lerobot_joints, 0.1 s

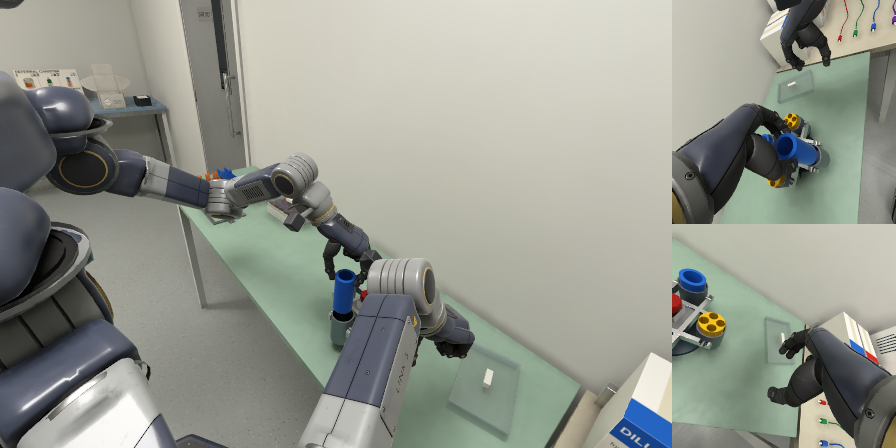R joints 59 73 -84 99 51 -69 41, 548 -254 192, 0 0 -100, 100 1 0, 56, tips 15 11 125, 24 82 125, 7 83 125, -10 40 66, -22 39 59. L joints 12 60 -60 94 42 -84 24, 499 -52 223, 0 0 -100, -78 63 0, 36, tips 15 -19 124, 24 -71 126, 6 -71 126, -10 -43 56, -22 -42 51. Torso joints 641. Base. Camera 212 -481 657, 44 74 -51, 88 -48 5
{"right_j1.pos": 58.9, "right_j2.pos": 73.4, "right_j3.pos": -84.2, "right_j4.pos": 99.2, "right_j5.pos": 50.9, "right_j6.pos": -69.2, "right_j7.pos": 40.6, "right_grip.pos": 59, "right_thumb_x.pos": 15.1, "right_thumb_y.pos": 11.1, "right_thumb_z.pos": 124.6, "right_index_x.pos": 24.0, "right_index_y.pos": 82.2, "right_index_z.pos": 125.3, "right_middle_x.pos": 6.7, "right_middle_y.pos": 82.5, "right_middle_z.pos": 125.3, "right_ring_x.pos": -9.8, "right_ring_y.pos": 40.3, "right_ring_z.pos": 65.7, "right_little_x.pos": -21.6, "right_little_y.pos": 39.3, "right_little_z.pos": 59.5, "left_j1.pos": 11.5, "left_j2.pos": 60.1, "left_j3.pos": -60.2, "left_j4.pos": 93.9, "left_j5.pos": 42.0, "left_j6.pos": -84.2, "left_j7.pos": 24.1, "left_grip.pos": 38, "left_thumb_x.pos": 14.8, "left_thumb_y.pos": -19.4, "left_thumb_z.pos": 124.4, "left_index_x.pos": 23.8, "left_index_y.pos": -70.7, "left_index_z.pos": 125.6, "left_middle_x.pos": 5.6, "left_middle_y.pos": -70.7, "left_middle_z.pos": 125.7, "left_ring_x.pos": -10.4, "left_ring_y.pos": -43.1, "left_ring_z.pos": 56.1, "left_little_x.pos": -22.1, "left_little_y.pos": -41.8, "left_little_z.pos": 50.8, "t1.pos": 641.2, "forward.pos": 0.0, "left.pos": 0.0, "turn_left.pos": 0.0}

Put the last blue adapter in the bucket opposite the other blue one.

{"right_j1.pos": 58.9, "right_j2.pos": 73.4, "right_j3.pos": -84.2, "right_j4.pos": 99.2, "right_j5.pos": 50.9, "right_j6.pos": -69.2, "right_j7.pos": 40.6, "right_grip.pos": 59, "right_thumb_x.pos": 15.2, "right_thumb_y.pos": 10.6, "right_thumb_z.pos": 124.5, "right_index_x.pos": 24.0, "right_index_y.pos": 81.7, "right_index_z.pos": 125.3, "right_middle_x.pos": 6.7, "right_middle_y.pos": 82.7, "right_middle_z.pos": 125.3, "right_ring_x.pos": -9.8, "right_ring_y.pos": 40.4, "right_ring_z.pos": 65.5, "right_little_x.pos": -21.4, "right_little_y.pos": 39.2, "right_little_z.pos": 59.5, "left_j1.pos": 11.9, "left_j2.pos": 58.9, "left_j3.pos": -60.8, "left_j4.pos": 93.3, "left_j5.pos": 41.8, "left_j6.pos": -82.6, "left_j7.pos": 22.5, "left_grip.pos": 22, "left_thumb_x.pos": 15.8, "left_thumb_y.pos": -38.5, "left_thumb_z.pos": 120.4, "left_index_x.pos": 22.3, "left_index_y.pos": -61.6, "left_index_z.pos": 123.6, "left_middle_x.pos": 5.6, "left_middle_y.pos": -60.7, "left_middle_z.pos": 122.7, "left_ring_x.pos": -10.2, "left_ring_y.pos": -43.1, "left_ring_z.pos": 56.0, "left_little_x.pos": -21.6, "left_little_y.pos": -41.4, "left_little_z.pos": 50.6, "t1.pos": 641.2, "forward.pos": 0.0, "left.pos": 0.1, "turn_left.pos": 0.0}
